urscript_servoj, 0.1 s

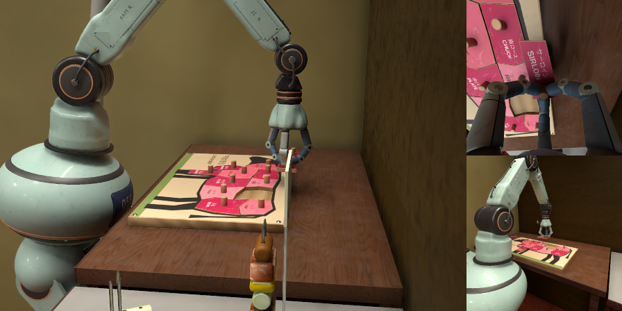R joints -5 26 106 -4 40 45, 462 29 71, 0 -4 -100, 80 -60 2, 8, tips 0 -13 132, 10 6 132, -10 6 132. Torso joints 277. Base. Camera 524 -1312 424, -14 96 -24, 99 14 0
servoj([-0.0802, 0.4531, 1.8559, -0.0761, 0.7062, 0.7849])
rq_move(240)
set_thumb([0.000, -0.013, 0.132])
set_index([0.010, 0.006, 0.132])
set_middle([-0.010, 0.006, 0.132])
set_torso([0.277])
set_base([0.000, 0.000, 0.0000])

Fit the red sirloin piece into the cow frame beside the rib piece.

servoj([0.0234, 0.4074, 1.9533, -0.0887, 0.6579, 0.7295])
rq_move(255)
set_thumb([0.000, 0.000, 0.123])
set_index([-0.008, -0.004, 0.116])
set_middle([0.008, -0.006, 0.115])
